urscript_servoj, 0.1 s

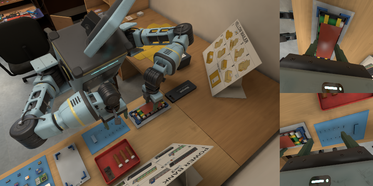R joints 131 35 -84 116 -79 96 -93, 436 -119 85, 0 0 -100, -9 -100 0, 92. L joints 143 30 -104 112 -74 77 -16, 453 89 51, 0 -5 -100, 100 -9 0, 55. Torso joints 324. Base. Camera 852 -282 802, -51 39 -77, 64 77 -4
servoj([2.2921, 0.6083, -1.4728, 2.0229, -1.3767, 1.6776, -1.6241]) # right
rq_move(41) # right
servoj([2.4911, 0.5162, -1.8210, 1.9506, -1.2990, 1.3515, -0.2875]) # left
rq_move(128) # left
set_torso([0.324])
set_base([0.000, 0.000, 0.0000])

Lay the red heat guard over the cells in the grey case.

servoj([2.4932, 0.5034, -1.8289, 1.9456, -1.3034, 1.3656, -0.2816]) # left
rq_move(141) # left
